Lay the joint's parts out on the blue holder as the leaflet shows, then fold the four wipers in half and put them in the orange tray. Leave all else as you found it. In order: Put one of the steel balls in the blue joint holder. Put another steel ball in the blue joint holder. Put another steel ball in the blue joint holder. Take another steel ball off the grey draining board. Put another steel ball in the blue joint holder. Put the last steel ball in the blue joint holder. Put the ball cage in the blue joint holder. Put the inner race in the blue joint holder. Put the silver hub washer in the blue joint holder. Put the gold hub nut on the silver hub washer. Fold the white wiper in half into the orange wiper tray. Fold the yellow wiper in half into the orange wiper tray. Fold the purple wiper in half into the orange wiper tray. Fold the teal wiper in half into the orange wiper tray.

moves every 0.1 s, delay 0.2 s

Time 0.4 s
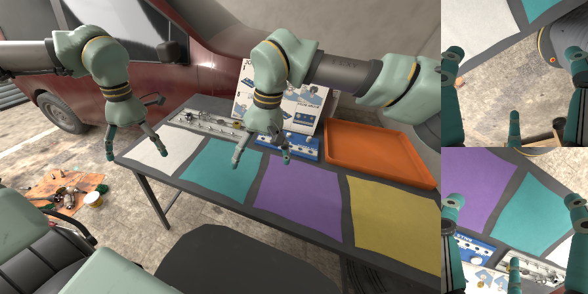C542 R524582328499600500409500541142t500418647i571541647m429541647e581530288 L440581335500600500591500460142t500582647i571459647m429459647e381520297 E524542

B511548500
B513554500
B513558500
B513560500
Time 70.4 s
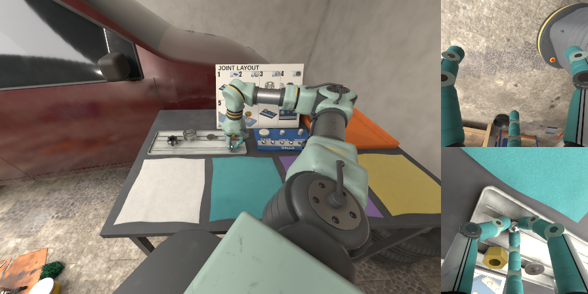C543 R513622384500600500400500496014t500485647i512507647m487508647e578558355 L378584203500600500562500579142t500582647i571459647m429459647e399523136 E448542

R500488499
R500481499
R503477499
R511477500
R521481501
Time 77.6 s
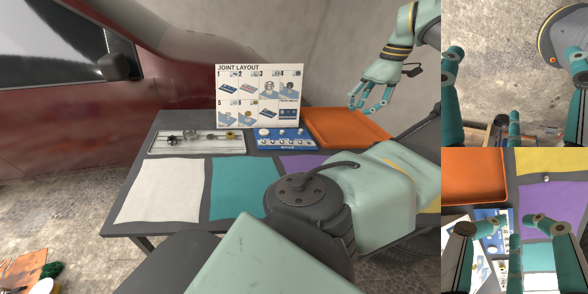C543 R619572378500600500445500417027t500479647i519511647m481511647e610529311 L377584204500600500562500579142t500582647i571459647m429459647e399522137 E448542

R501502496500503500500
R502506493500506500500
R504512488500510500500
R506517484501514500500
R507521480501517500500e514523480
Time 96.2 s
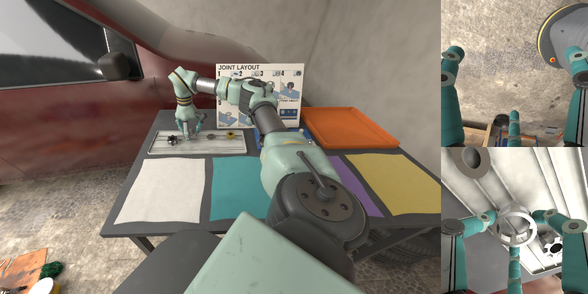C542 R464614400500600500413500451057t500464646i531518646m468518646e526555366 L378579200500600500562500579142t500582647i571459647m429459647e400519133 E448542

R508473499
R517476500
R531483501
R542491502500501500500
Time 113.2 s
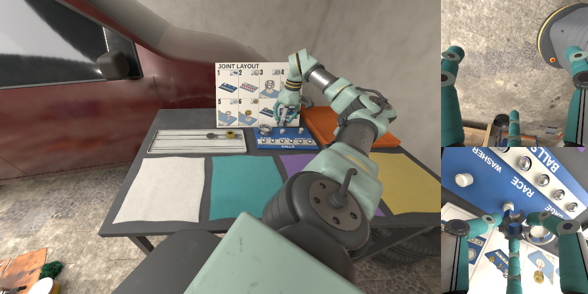C542 R568600407500600500400500490040t500472646i525514646m476513646e591555342 L377577200500600500561500579142t500582647i571459647m429459647e400517133 E448542

R503510499
R501508499
R500504499
hold
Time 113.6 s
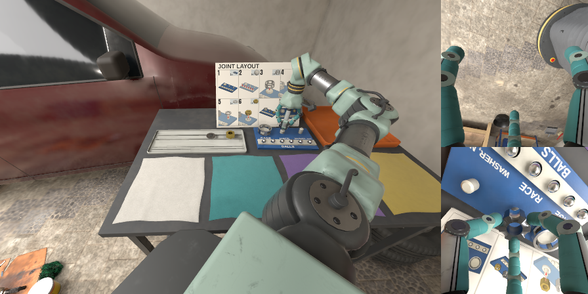C542 R570603408500600500400500490040t500472646i525514646m476513646e591556341 L377577200500600500561500579142t500582647i571459647m429459647e399517133 E448542

hold
Ri484490493m516493493
hold
hold
hold
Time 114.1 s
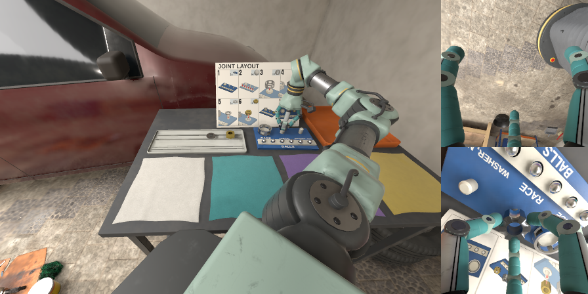C542 R570605408500600500400500490040t500472646i525514646m476513646e592556341 L377577200500600500561500579142t500582647i571459647m429459647e400517133 E448542

R500498498
hold
hold
R500497498
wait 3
R500500498
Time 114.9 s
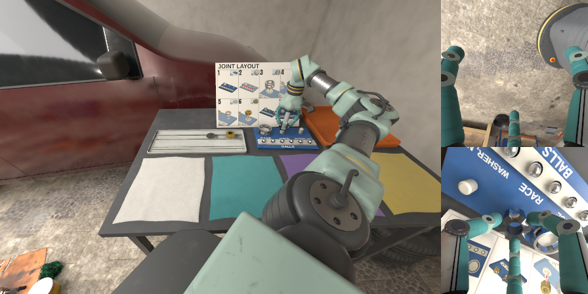C542 R570605407500600500400500490040t500472646i526514646m477514646e592556341 L377577200500600500561500579142t500582647i571459647m429459647e399517133 E448542

R500502498
R500503499500500501500
R500504499
R500504499
R500504498
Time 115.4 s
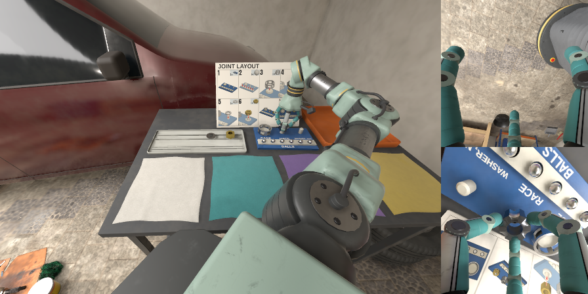C542 R570606407500600500400500490040t500472646i526514646m477514646e592556341 L377577200500600500561500579142t500582647i571459647m429459647e400517133 E448542

R500504498i483491493m515491494
R500504498
R500505499
R500504499
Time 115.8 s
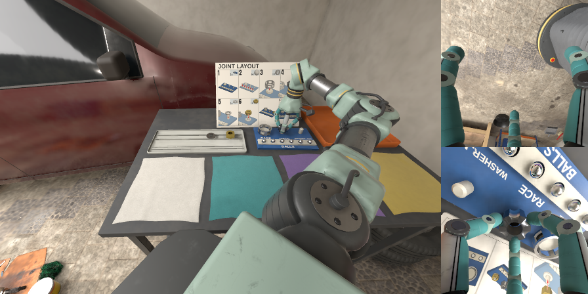C542 R570608407500600500400500490040t500471646i525514646m477513646e592557341 L377577200500600500561500579142t500582647i571459647m429459647e400517133 E448542

R500504499
R500503499
R500502499
hold
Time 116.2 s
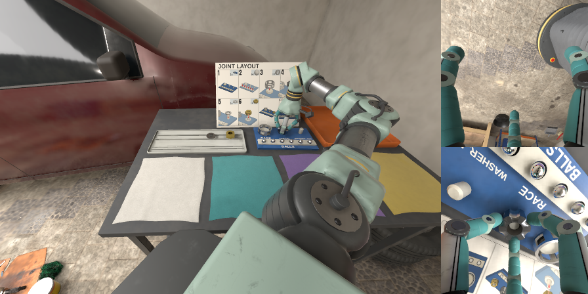C542 R570610407500600500400500490040t500472646i525514646m476513646e592557340 L377577200500600500561500579142t500582647i571459647m429459647e400517133 E448542

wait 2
Rt500506498i492495497m508496497
Rt500499500i499500500m501500500
Rt500498500i501501500m499501500
Rt500497500i502501500m498501500
Rt500497500i503502500m497502500
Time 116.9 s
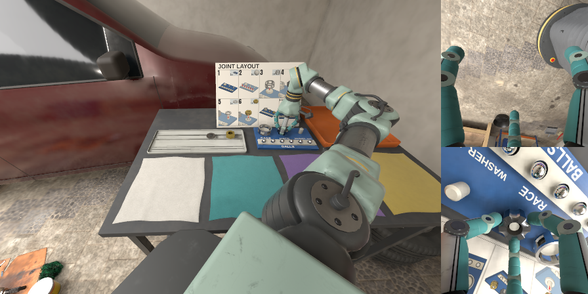C542 R570611407500600500400500490043t500470646i526515646m475514647e592557340 L377577200500600500561500579142t500582647i571459647m429459647e400517133 E448542

Rt500496500i504503500m494504500
Ri503502500
hold
Rt500499501
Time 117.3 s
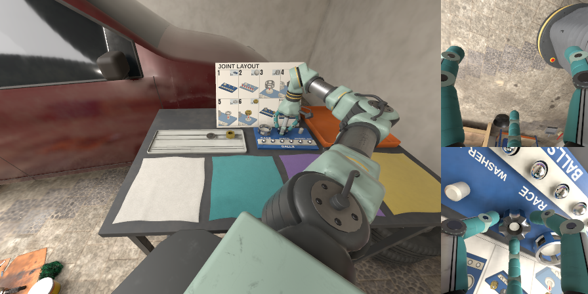C542 R570611407500600500400500490050t500467646i529517646m472516647e592557340 L377577200500600500561500579142t500582647i571459647m429459647e400517133 E448542

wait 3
R500491498
R500483498
R498474498t500499500
R494469499
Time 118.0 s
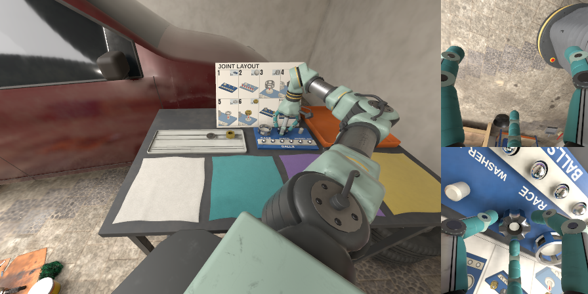C542 R570611407500600500400500490055t500465647i531518646m469518647e592557340 L377577200500600500561500579142t500582647i571459647m429459647e400517133 E448542

R480474498
R465483496
R453492495
R447496495
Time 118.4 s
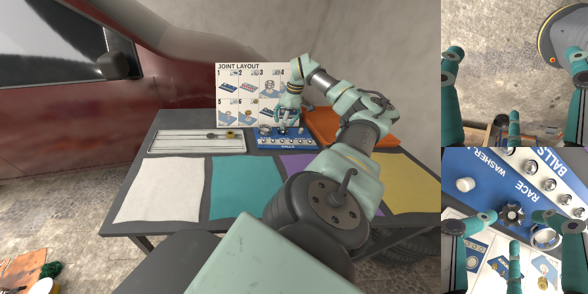C542 R568602407499600500400499490056t500464647i531518646m469518647e591555341 L377577200500600500561500579142t500582647i571459647m429459647e399517133 E448542

R445498495
R444498494
R444498494
R445498494
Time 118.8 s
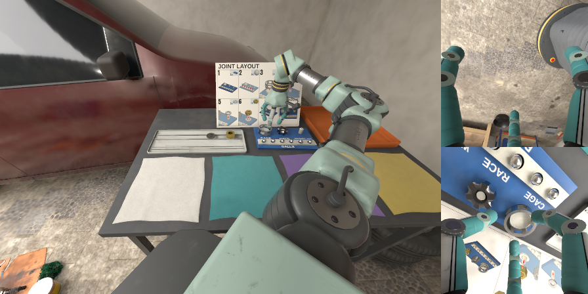C542 R552601406500600500400500490056t500464647i531518646m469518647e587554346 L377577200500600500561500579142t500582647i571459647m429459647e400517133 E448542

R444499495
R444499495
R444499495500499500500
R444498494
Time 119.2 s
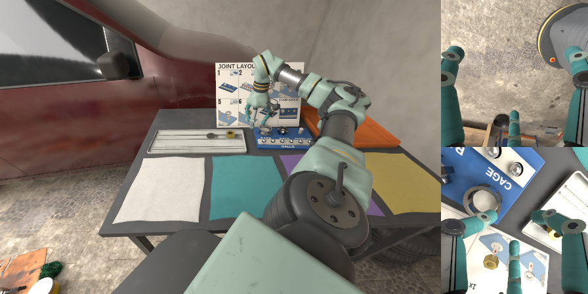C542 R533601404500600500400500490056t500464647i531518646m469518647e579552352 L377577200500600500561500579142t500582647i571459647m429459647e400517133 E448542

R445498494e463492518
R445498494e461491518
R445498495
R447498495
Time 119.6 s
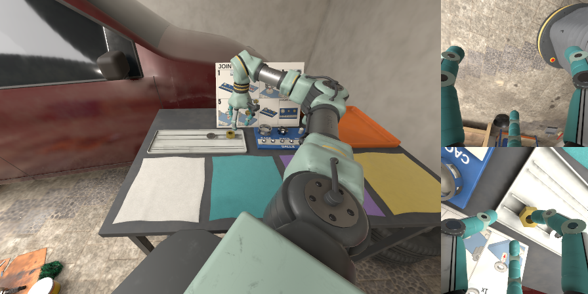C542 R514601402500600500401500490056t500464647i531518646m469518647e568551358 L377577200500600500561500579142t500582647i571459647m429459647e400517133 E448542

R450498495
R455500495
R465505496
R476511497
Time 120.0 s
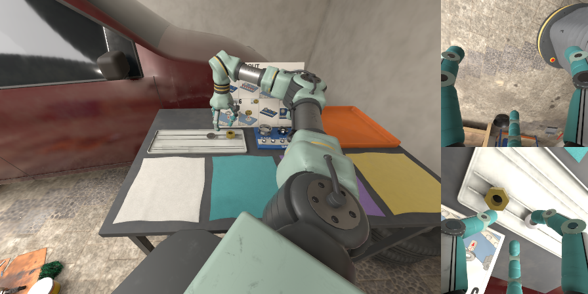C542 R496601401500600500401500490056t500464647i531518646m469518647e555548363 L377577200500600500561500579142t500582647i571459647m429459647e400517133 E448542

R488516498
R495518499
R499517499
R500514499
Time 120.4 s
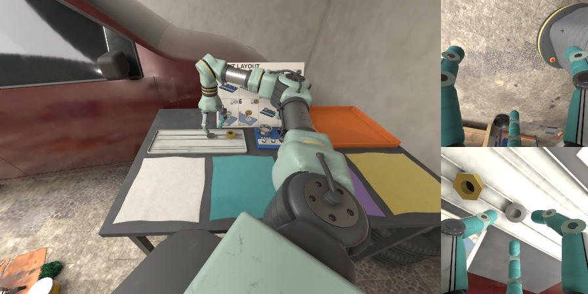C542 R490604398500600500400500490056t500464647i531518646m469518647e551550363 L379578199500600500561500579142t500582647i571459647m429459647e402518132 E448542

R501508499
hold
R501500499500500500500
hold
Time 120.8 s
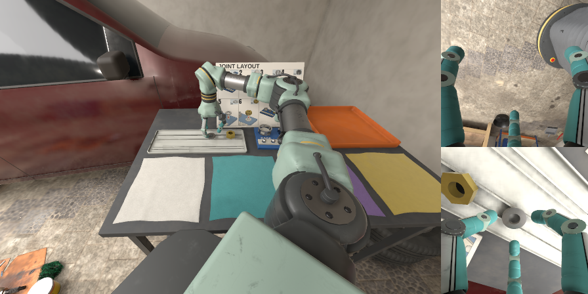C542 R486609400500600500401500489056t500464647i531518646m469518647e547552365 L377577200500600500561500579142t500582647i571459647m429459647e400517133 E448542

hold
hold
hold
R501499500
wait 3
R500502499500502500500
R500506499500503500500
R500509499500505500500
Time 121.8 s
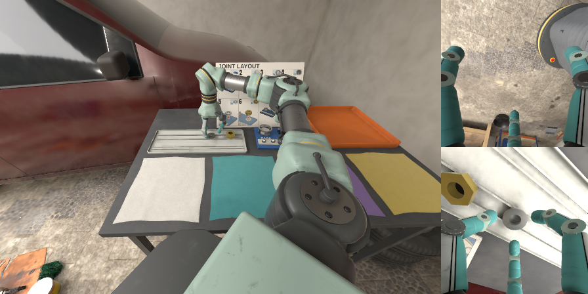C542 R486610400500600500401500489056t500464647i531518646m469518647e548552365 L377577200500600500561500579142t500582647i571459647m429459647e400517133 E448542

R501510499500505500500
R501509499500505500500
R501507498500504500500
hold
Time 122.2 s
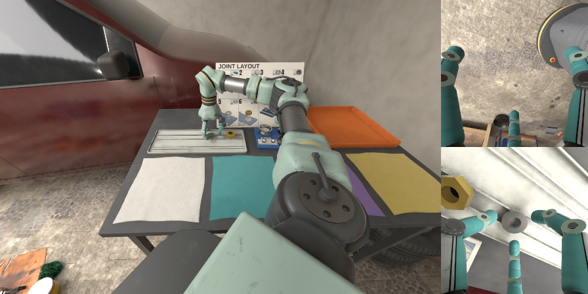C542 R486613400500600500400500494056t500464647i531518646m469518647e547553365 L377577200500600500561500579142t500582647i571459647m429459647e400517133 E448542

R500501499
hold
hold
hold
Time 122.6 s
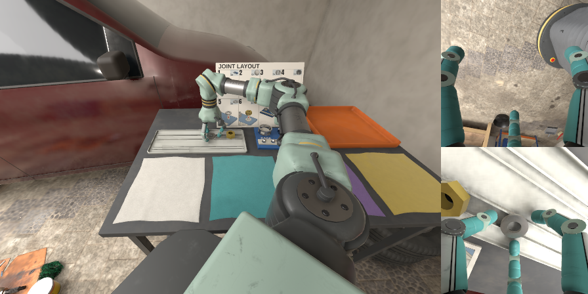C542 R486615400500600500400500498056t500464647i531518646m469518647e547554365 L377577200500600500561500579142t500582647i571459647m429459647e400517133 E448542

R501499499t500505500i497498500m504498500
Rt500506500i496498500m505497500
Rt500506500i496498500
Rt500506500i496498500m505497500
Rt500506500i496498500m505497500
Rt500506500i496498500m505497500
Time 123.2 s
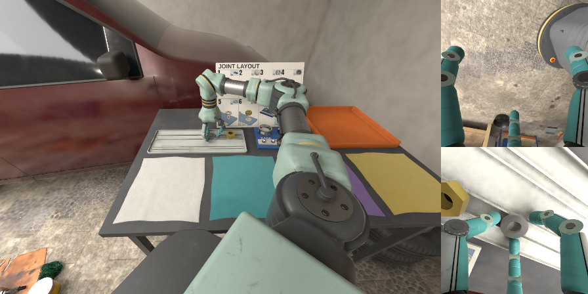C542 R486615400500600500400500497047t500469647i527516646m473516647e547554365 L377577200500600500561500579142t500582647i571459647m429459647e400517133 E448542

Rt500506500i496498501m505497500
Rt500503498i498498499m503498498
Rt500506497i493496497m508496496
Ri492495496m508495496
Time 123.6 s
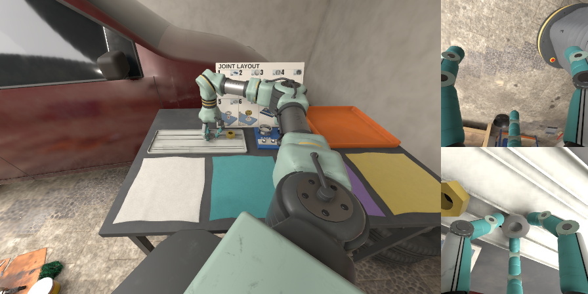C542 R486615400500600500400500497039t500474647i525515647m476514647e547554365 L377577200500600500561500579142t500582647i571459647m429459647e400517133 E448542

hold
hold
R500496499
R500494499
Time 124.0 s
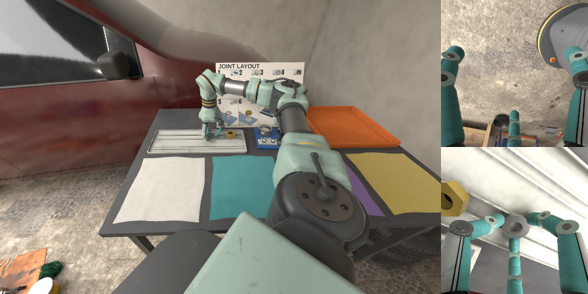C542 R486615400500600500400500498037t500475646i524514646m476513646e547554365 L377577200500600500561500579142t500582647i571459647m429459647e400517133 E448542

R500492499
R501491499
R501491499
R501491499
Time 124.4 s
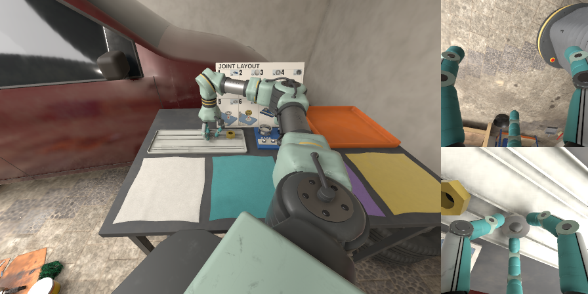C542 R486614400500600500400500498037t500475646i524514646m476513646e547554365 L377577200500600500561500579142t500582647i571459647m429459647e400517133 E448542

Rm508497497
hold
hold
hold
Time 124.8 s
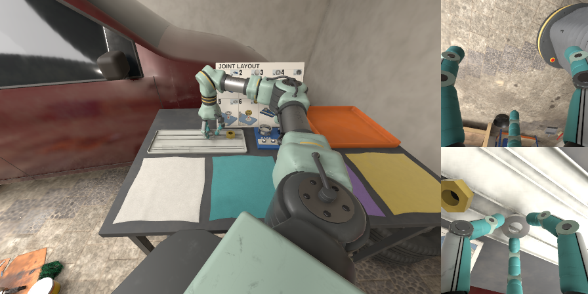C542 R486612400500600500400500498037t500475646i524514646m476513646e548553365 L377577200500600500561500579142t500582647i571459647m429459647e400517133 E448542

R500494499
R501488499i493497498m507496498
R501481499
R503476499
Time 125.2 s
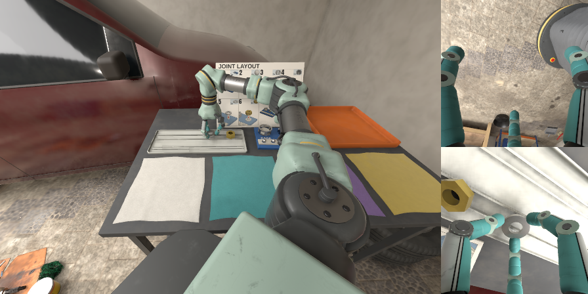C542 R486611400500600500400500498037t500475646i524514646m477514646e548553365 L377577200500600500561500579142t500582647i571459647m429459647e400517133 E448542

R511477500
R521481501
R534488501
R543493502
